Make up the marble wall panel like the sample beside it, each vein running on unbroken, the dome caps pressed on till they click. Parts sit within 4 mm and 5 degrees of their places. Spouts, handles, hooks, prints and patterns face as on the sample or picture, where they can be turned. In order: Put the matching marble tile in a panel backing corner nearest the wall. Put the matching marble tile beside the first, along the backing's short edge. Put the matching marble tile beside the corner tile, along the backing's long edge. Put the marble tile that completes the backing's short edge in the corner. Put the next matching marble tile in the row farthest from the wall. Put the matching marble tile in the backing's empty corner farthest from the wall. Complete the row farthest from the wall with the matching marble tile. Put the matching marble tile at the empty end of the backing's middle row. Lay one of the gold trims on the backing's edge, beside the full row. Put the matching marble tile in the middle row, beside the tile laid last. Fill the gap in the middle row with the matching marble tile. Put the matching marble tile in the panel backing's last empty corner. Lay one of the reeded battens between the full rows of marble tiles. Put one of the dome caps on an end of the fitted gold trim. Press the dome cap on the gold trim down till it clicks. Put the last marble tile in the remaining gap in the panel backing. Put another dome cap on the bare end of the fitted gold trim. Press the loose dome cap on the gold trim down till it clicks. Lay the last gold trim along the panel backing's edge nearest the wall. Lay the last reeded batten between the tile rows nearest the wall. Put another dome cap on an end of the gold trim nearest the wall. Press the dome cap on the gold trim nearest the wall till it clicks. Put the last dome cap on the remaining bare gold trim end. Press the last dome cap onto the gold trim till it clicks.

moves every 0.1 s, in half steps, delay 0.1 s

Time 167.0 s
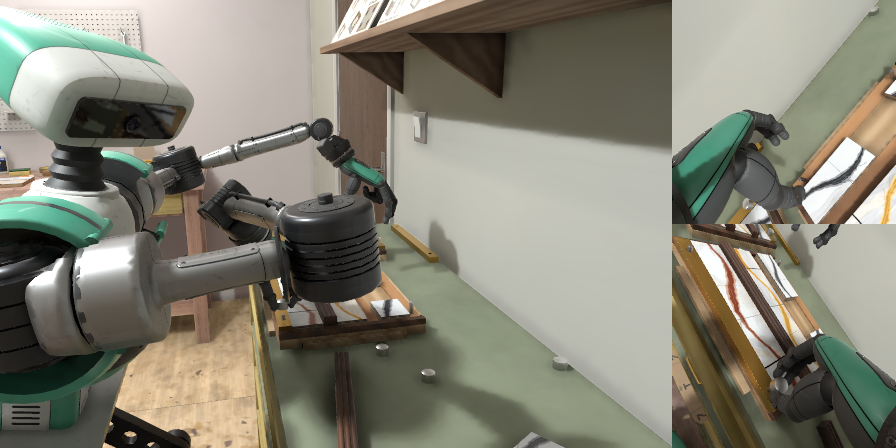C514 R471591475500600499574500568014t515531624i524561625m506560625r490542556l478542551e496537384 L514571547499600501401499511064t515492624i524413625m506413625r490460566l479461560e410542550

hold
hold
R501500497
Rt500507498i499495498m500496498
hold
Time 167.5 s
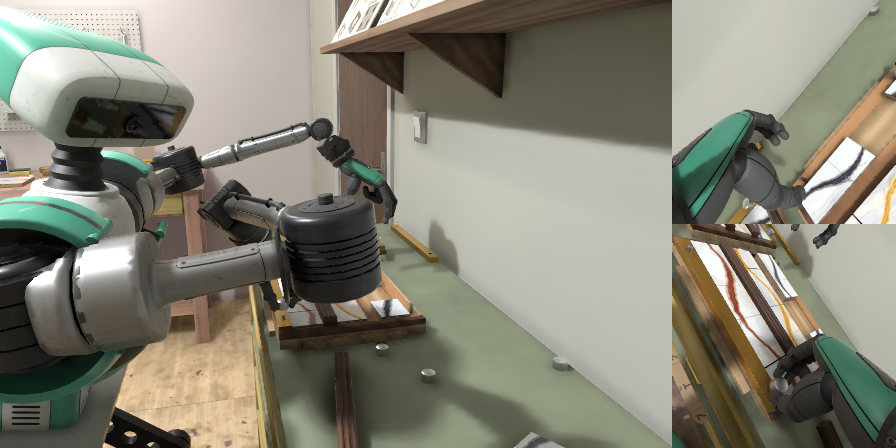C514 R471591475500600499574500568014t515532624i524561625m506561625r490543556l478542551e496537384 L514571547499600501401499511064t515492624i524413625m506413625r490460566l479461560e410542550

Rt500508498
Rt501509498
R498504501t501510498
R496512501501498496500
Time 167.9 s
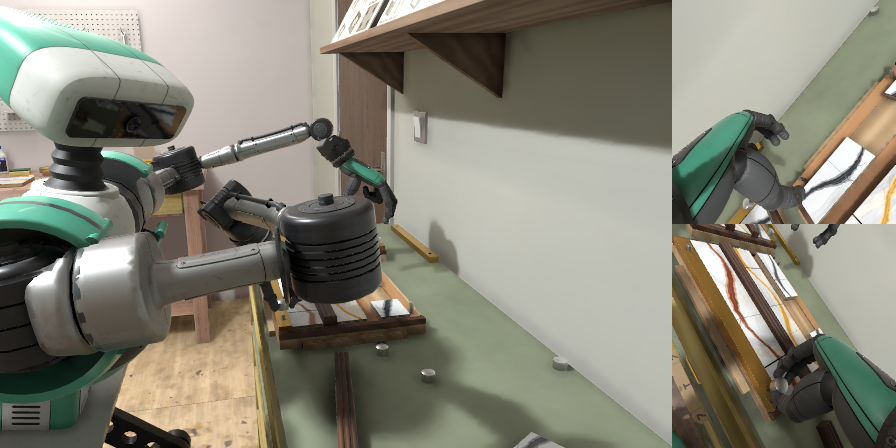C514 R471591475500600499574500568014t515531624i524560625m506560625r490543556l478542551e496538384 L514571547499600501401499511064t515492624i524413625m506413625r490460566l479461560e410542550

R497518503500498494500
R498516501
R500512500t501508498
R500510500t501507498
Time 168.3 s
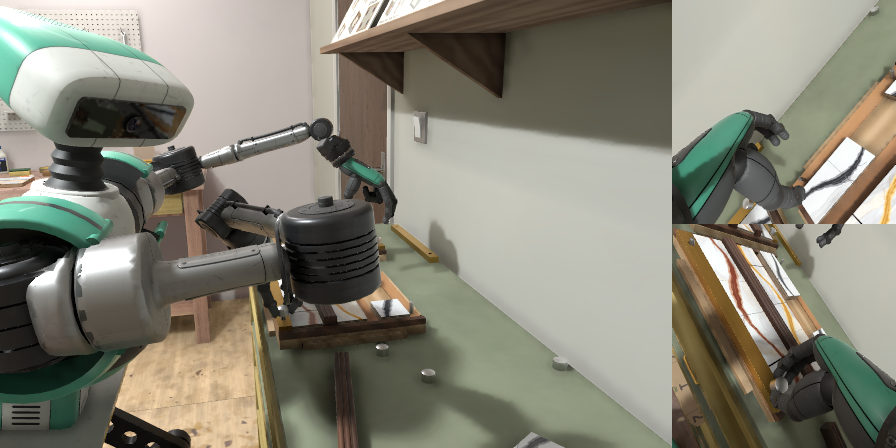C514 R471594476503600499573498568014t515532624i524561625m506561625r490543556l478542551e496538385 L514571547499600501401499511064t515492624i524413625m506413625r490460566l479461560e410542550

R500506500i499496499m500497499
hold
Rt500507498
hold
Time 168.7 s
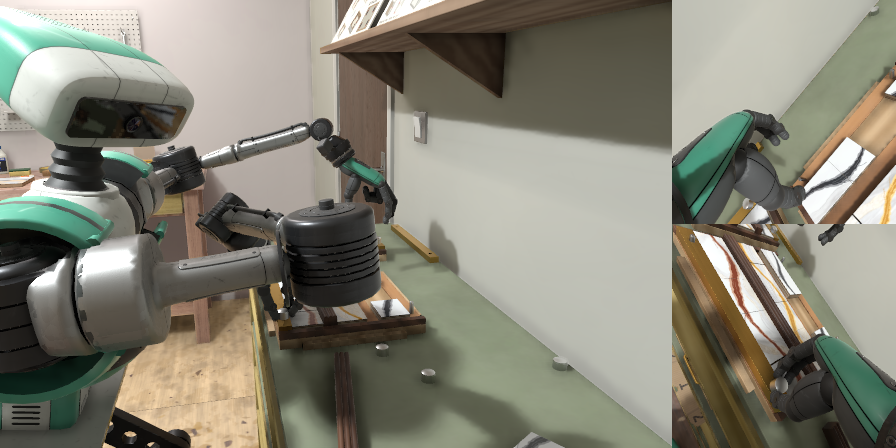C514 R471595476503600499573498568014t515532624i524561625m506561625r490543556l478542551e496539385 L514571547499600501401499511064t515492624i524413625m506413625r490460566l479461560e410542550

hold
R500502500t500503499i500498499m500498499
Rt501500500i500501500m500499500
Rt500499500m500501500
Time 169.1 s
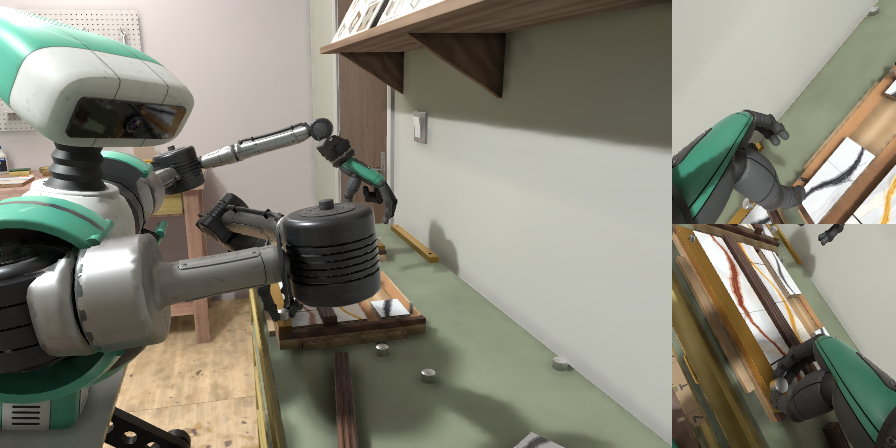C514 R471596476503600500573498568015t515531624i524561625m506561625r490543556l478542551e496539385 L514571547499600501401499511064t515492624i524413625m506413625r490460566l479461560e410542550

Rt500499500i500502500m500502500
Rt500498500i500502500m500503500
Rt500497500i500503500m500503500
R497492499i500503500m500503500
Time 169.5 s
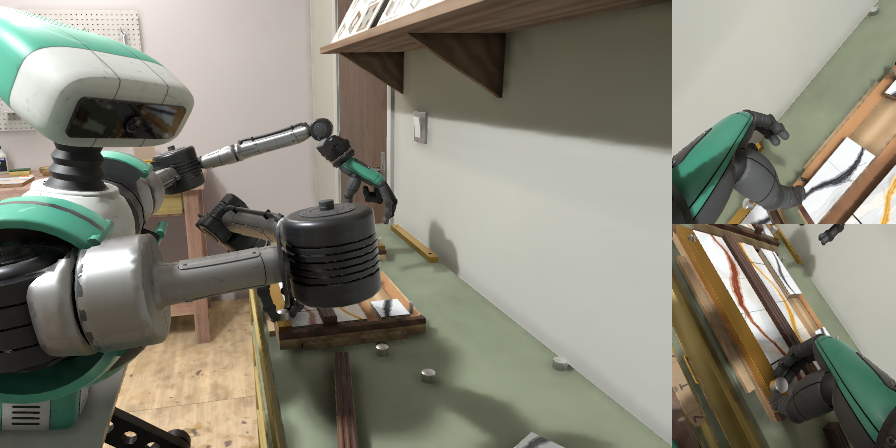C514 R471596476503600500573498568019t515529624i524563625m506563625r490543556l478542551e496539385 L514571547499600501401499511064t515492624i524413625m506413625r490460566l479461560e410542550

R497484499m500503500r500498503l500499501e498486501
R497476499r500498506l501498505
R499476498499500503500t500504500i500498500m500497500r500498510l501497509
R500484500499500504500t500505500i500496500m500495500
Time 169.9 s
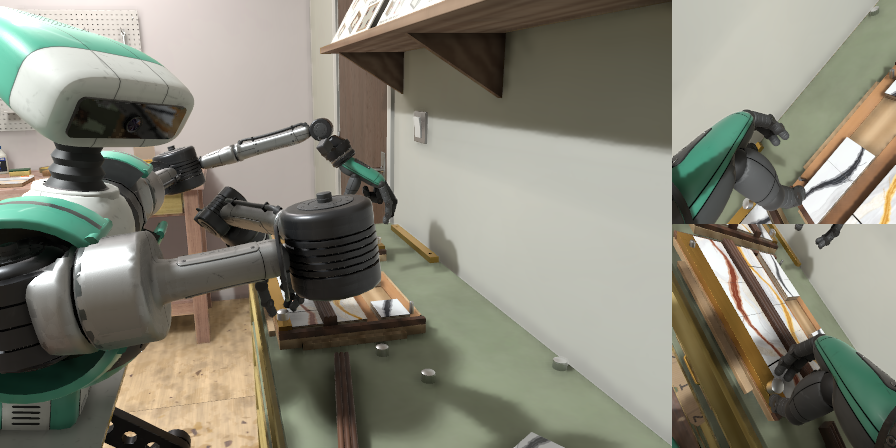C514 R471592475503600499573498568024t515527624i524566625m506566625r490541560l478540554e496537385 L514571547499600501401499511064t515492624i524413625m506413625r490460566l479461560e410542550

R502494499t500505500
R500498500501500502500t500504500i500496500m500495500
Rt500504500i500496500m500496500
R500502500t500502500i500498500m500499500
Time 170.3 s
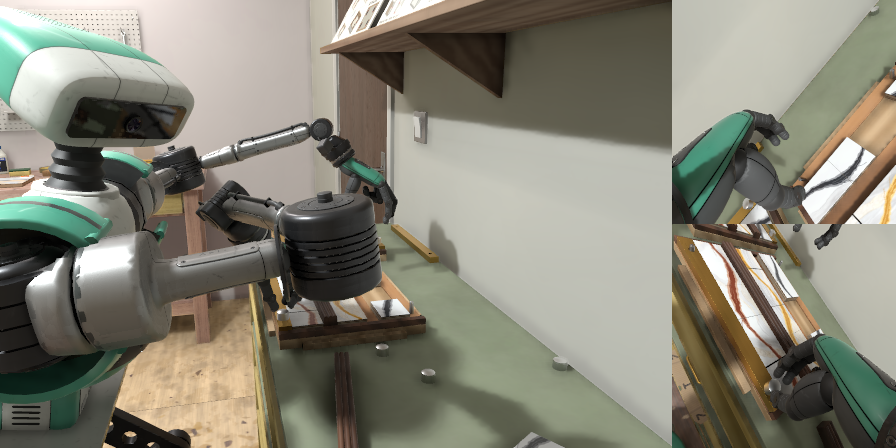C514 R471591475501600499573500568013t515533624i524561625m506560625r490540566l479539560e496537384 L514571547499600501401499511064t515492624i524413625m506413625r490460566l479461560e410542550

R500504500t500504499i500499500m500498499r500500499l500501499
R499510498t500501500i500499500m500499500r500500499
R499514498t500502500
R501518497t500502500m500499500r500500498l500500498
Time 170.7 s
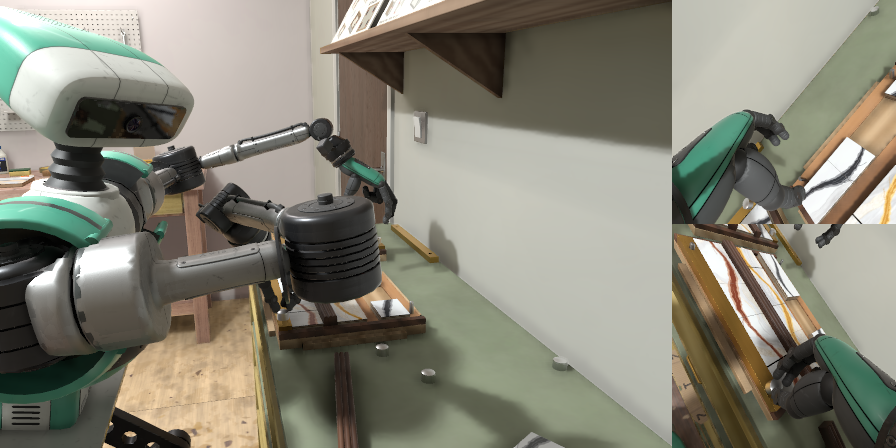C514 R471592475501600500573500568008t515536624i524559625m506558625r490540566l479539559e496538384 L514571547499600501401499511064t515492624i524413625m506413625r490460566l479461560e410542550

R499522496t500503499i500499500m500499500r500500497l500500497
R498526494i500499500
R498530494497500503500r500500497
Rr500501498l501501499
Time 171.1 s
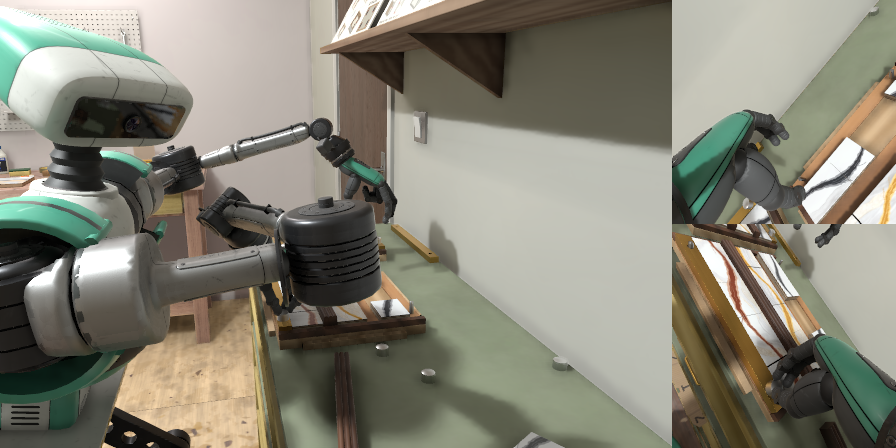C514 R471593475502600501573498568006t515536624i524558625m506556622r490540563l478539556e496538384 L514571547499600501401499511064t515492624i524413625m506413625r490460566l479461560e410542550

hold
R496518495
R496508495
R495500497t500499500i500502500m500502503r500500501
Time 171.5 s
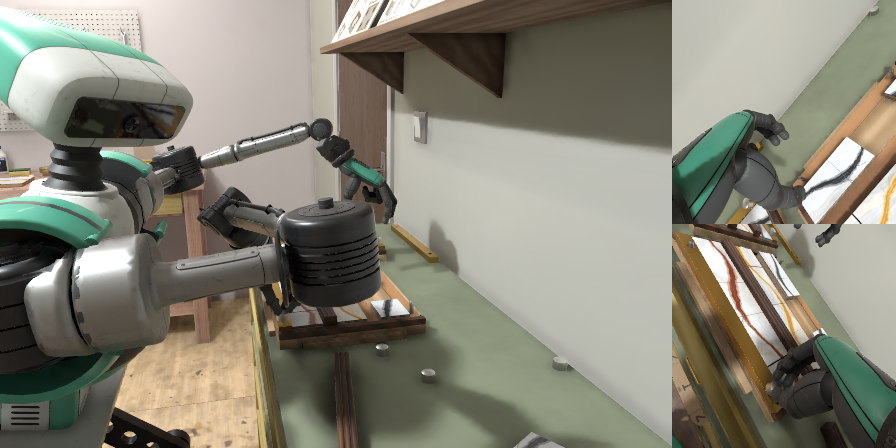C514 R471593475501600500573499568006t515537624i524558625m506557622r490541561l479540555e497539384 L514571547499600501401499511064t515492624i524413625m506413625r490460566l479461560e410542550

R496494499t500494500i500506500m500507502r500500502l500499502
R497494499t500490501i500508500m500509502l500498503
Ri500507500m500509501r500500502
R500498500r500500502l500500502
